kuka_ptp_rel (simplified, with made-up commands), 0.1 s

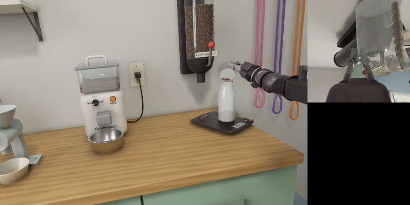R joints -44 96 112 -47 28 5, 618 650 252, 39 86 32, -54 50 -68, 6. Torso joints 589. Camera -370 373 378, 79 56 -27, 56 -83 -8

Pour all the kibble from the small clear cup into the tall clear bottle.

PTP_REL {A1 0.18, A2 -0.2, A3 -0.2, A4 -1.05, A5 1.35, A6 -1.23}
GRIP(0.0)
